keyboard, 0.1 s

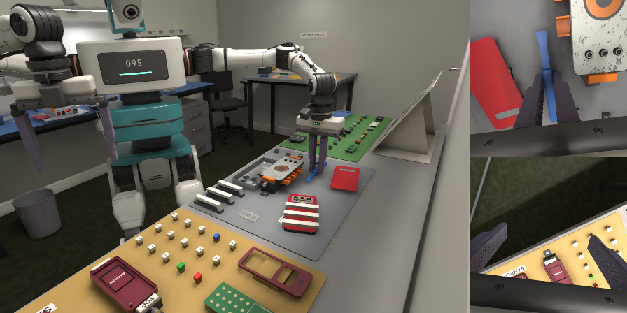R -342 227 535, 0 100 0, 96 0 29, 128. L 236 397 785, 1 100 0, -81 1 58, 16. Camera 417, -2 40 92, 100 5 0

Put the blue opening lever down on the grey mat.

L> z12
